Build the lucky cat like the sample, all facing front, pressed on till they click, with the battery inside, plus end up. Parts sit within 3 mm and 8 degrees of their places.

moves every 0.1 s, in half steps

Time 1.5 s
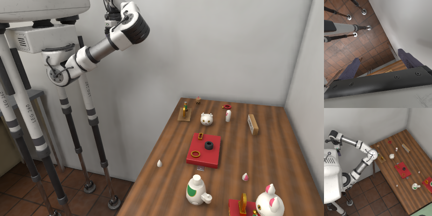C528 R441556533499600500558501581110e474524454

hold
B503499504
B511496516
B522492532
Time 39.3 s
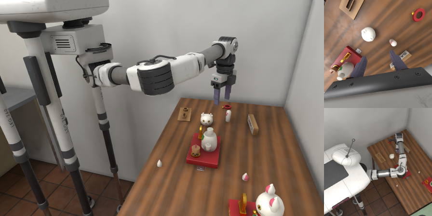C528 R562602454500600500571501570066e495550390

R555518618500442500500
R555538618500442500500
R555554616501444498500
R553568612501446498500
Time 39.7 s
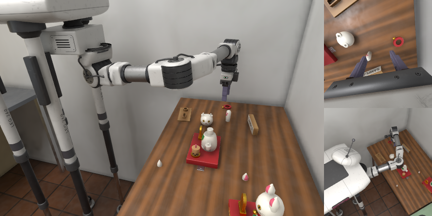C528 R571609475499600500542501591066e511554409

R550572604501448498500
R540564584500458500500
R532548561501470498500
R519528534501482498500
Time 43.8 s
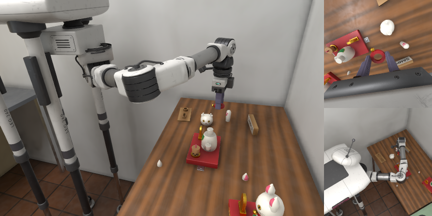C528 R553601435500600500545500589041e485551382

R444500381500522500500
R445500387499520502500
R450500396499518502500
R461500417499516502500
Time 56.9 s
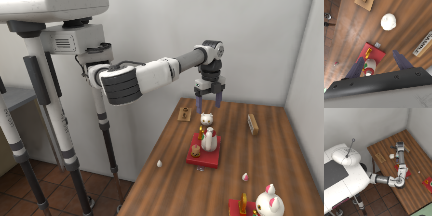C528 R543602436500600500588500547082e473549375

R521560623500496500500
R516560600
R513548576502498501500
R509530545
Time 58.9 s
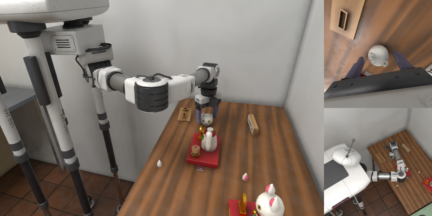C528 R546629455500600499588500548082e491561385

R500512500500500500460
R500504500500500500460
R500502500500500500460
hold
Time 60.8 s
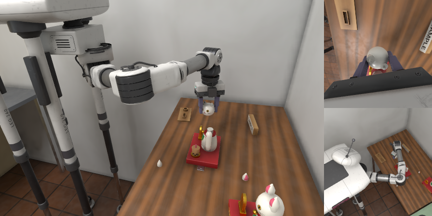C528 R544610443500600500600500510053e481551379

R484428400500594500500
R483452397500594500500
R485478398502594501500
R485492402500590500500
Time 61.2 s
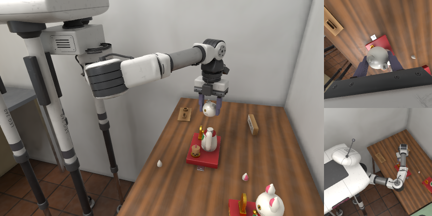C528 R541599420500600501579500439053e465543373

R486500417500578500500
R490500432500564500500
R492500453500544500500
R496502473498524499500
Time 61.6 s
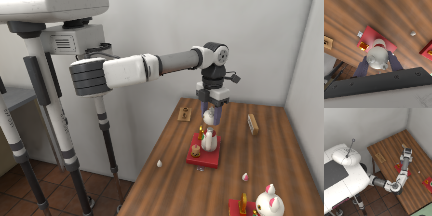C528 R538599407500600500549500413053e457541370

R499506488498510499500
R500512496
R500512500
hold
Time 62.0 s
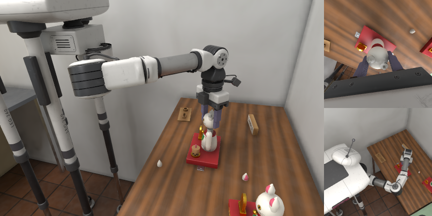C528 R538601406500600500547500411053e456542370

hold
hold
R500500500
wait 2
R499502502
R499508502501500503500
R499516502
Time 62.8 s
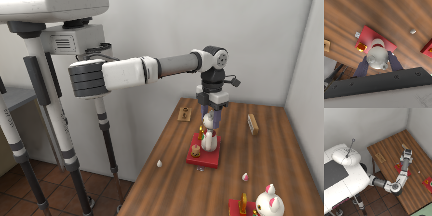C528 R538601407500600500547500412053e456542370

R500524500
R500526500
R498524499
R500520500
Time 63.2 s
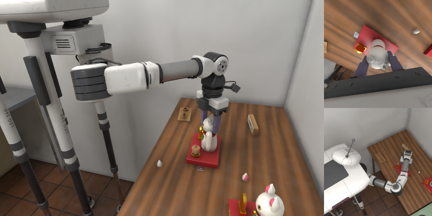C528 R538606407499600500547500412053e457544370

R500520500
R500524500
R500530500
R500532500
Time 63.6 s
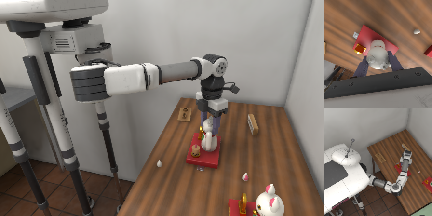C528 R538607406500600500547500412053e457545369

R500532500
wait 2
R500520500500500500510
R500508500500500500515
R500504500e501510498
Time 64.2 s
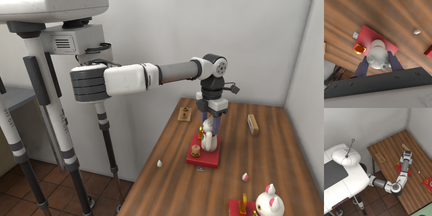C528 R538607407500600500547500412055e456545369

Re501508498
R500498500500500500500
hold
R500496500
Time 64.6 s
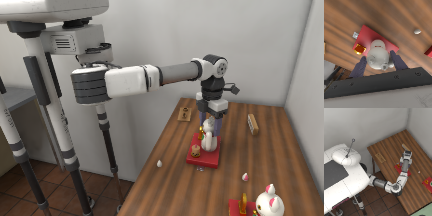C528 R538608407500600500547500412068e457546369

R500490500
R500468500
R500446500
R502430496500502500500
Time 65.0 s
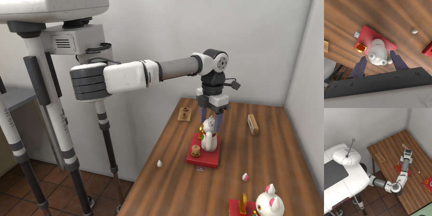C528 R538602407500600500547500412068e456543370

R506428492500504500474
R517446475500510500500
R533470458500516500500
R548500432500524500500
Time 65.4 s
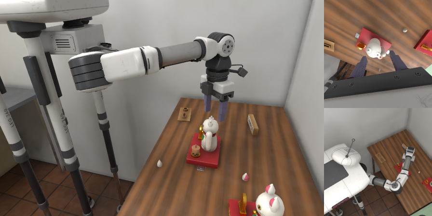C528 R542591402500600500541500409058e457538371

R561522415500530500500
R570544403500534500500
R570562403500534500500
R561582415498530499500
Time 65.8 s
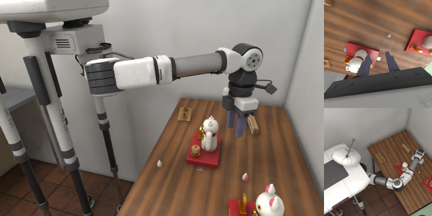C528 R555598384499600501519501402042e466543373

R549594431499524497500
R533592454499516497500
R518584473498508499500
R507566490498504499500
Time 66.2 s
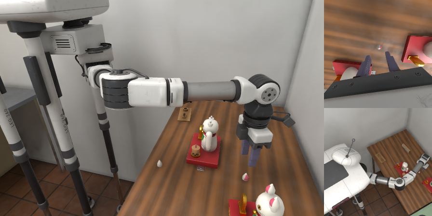C528 R562616373499600501507501400042e472553374

R504548497
R500528500
R500514500
hold
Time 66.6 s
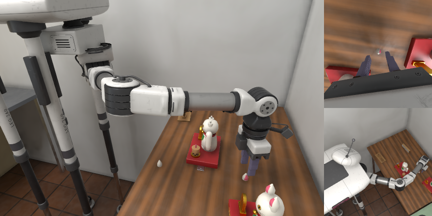C528 R562623373500600501506501400042e473556373

hold
hold
R501502498
R501508498
R501520498498500499500
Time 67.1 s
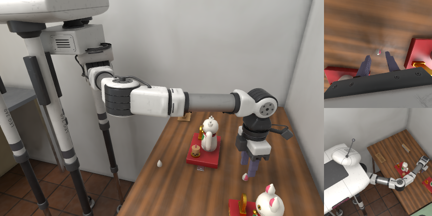C528 R562624373500600500506500400042e473557373

R500534500
R498542499
R500540500
R500526500
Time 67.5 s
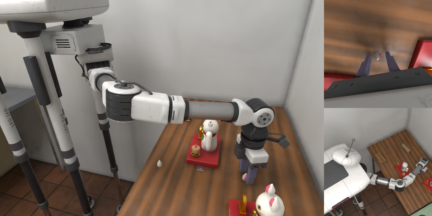C528 R562632372500600500506500400042e473560373

R500514500500500500460
R500504500500500500460
R500502500500500500460
R500500500500500500463
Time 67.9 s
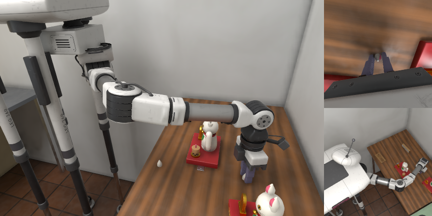C528 R562633373500600500506500400017e473561373

hold
hold
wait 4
R499496502
R498486504500504500500
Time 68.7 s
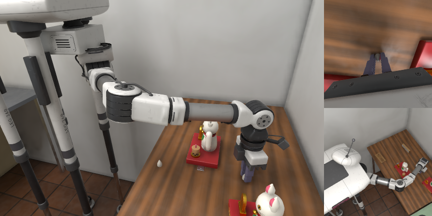C528 R562632373500600500506500400017e473561373

R494460512500518500500
R486434524500536500500
R476406542500560500500
R467392555503580499500
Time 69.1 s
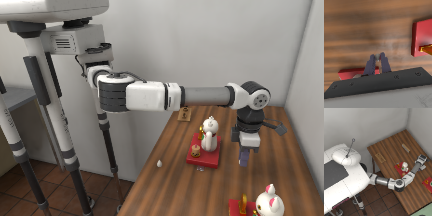C528 R559618379500600499475499403017e470553373

R463384564503594499500
R459384567503600499500
R459396571502604501500
R458416573502604501500e476450508
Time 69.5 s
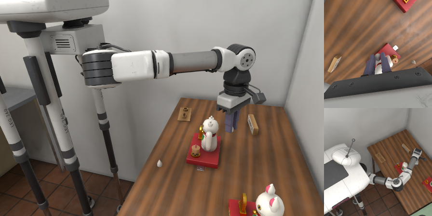C528 R552597390501600499424500435017e463537373

R459446571502604501500e479474503
R458474569503602499500e482496495
R464492562503594499500e487500495
R468498553502582501500e489494499
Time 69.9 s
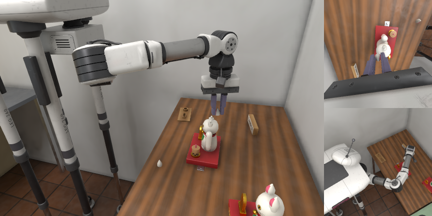C528 R543590406501600500400501507017e459534373

R477500540502560501500e495490502
R486502527502538501500e499504497
R494508512502520501500e502522492
R498512504e505530491
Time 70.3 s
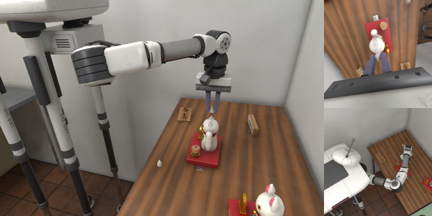C528 R540590410500600500405500531017e458535373

R500512500
R500508500
hold
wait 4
R502502501
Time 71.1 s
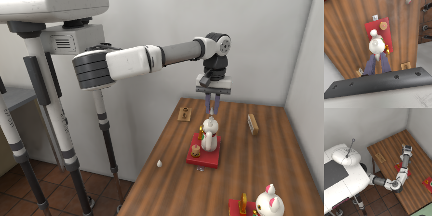C528 R540592410500600500405500531017e459538372

R502506501500498500500
R502514501
R500518500
R500520500
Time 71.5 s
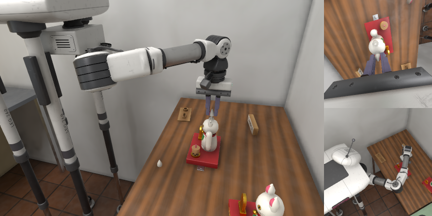C528 R540595410500600500405500531017e459539372

R500520500
R500520500
R500518500
R500516500
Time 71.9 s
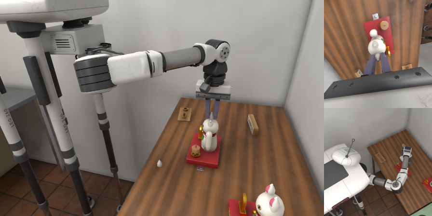C528 R540597411500600500405500531017e459540372

hold
hold
R500510500500500500510
R500504500500500500513
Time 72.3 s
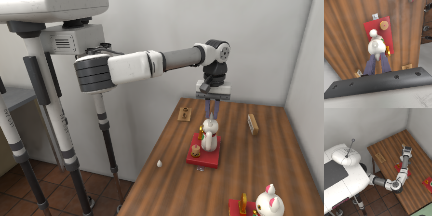C528 R540597411500600500405500531017e459540372

hold
hold
hold
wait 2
R500498500
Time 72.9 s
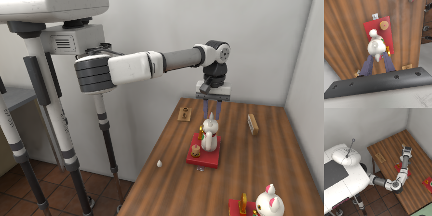C528 R540598411500600500405500531030e459540372

R500494500
R500486500
R500466500
R496450498
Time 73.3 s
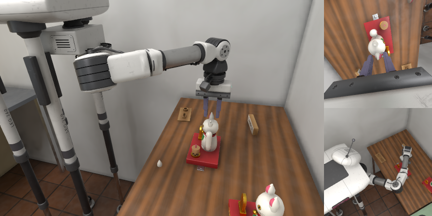C528 R540595411500600500405500531030e459538372

R486448493500502500500
R469464486500506500512
R443494475500512500500
R417522464500516500500
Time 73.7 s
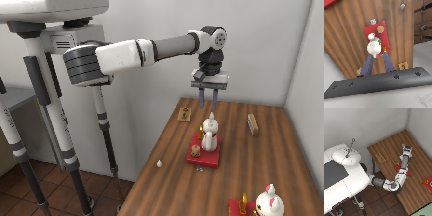C528 R534588408500600500406500535030e452535371

R396550454500520500500e385528475
R382570449500522500500
R376590448502522501500
R380598450502522501500
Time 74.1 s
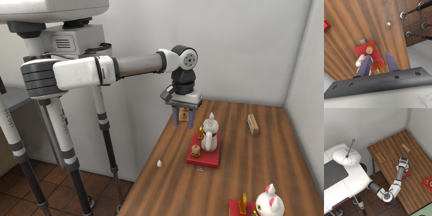C528 R511601398501600500412501548042e426541367

R398598457501520503500
R421590466499516502500
R450572479
R472552488500504500500
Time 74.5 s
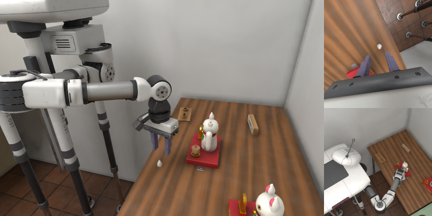C528 R494619391500600500418500557042e407550369

R489530495
R496514498
hold
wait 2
R500502500
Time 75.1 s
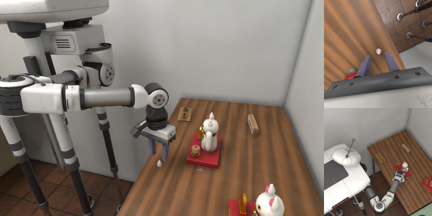C528 R493623391500600500419500558042e406551369

R499508502
R498520504e499516497
R499532502e506524496
R498540499499500502500
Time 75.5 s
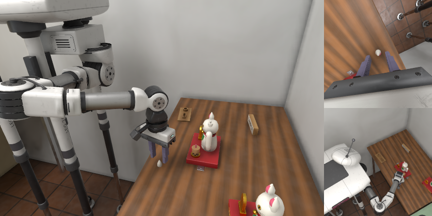C528 R493627391500600500419500558042e406554369

R500540500
R500528500
R500514500500500500460
R500502500500500500460
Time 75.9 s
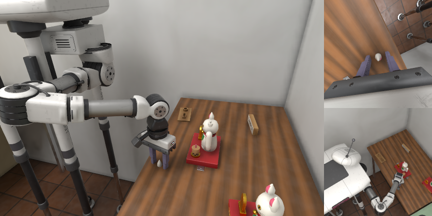C528 R493632391499600500419500558042e407557368

R500500500500500500460
R500500500500500500465
hold
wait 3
R500496500
